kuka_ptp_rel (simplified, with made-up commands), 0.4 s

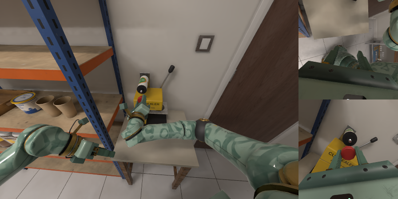R joints 58 23 -76 110 12 -135 -99, 567 -148 316, 90 -44 0, -28 -58 76, 40. L joints 57 42 -58 120 -120 84 -3, 399 59 226, -6 -62 -78, -66 -56 50, 58. Torso joints 299. Base. Head -22 38. Camera 162 -32 647, 73 -29 -62, -37 -93 0

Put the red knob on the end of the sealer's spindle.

R: PTP_REL {A1 2.04, A2 -0.30, A3 1.08, A4 -0.49, A5 1.39, A6 0.85, A7 -1.69}
R: GRIP(34.8)
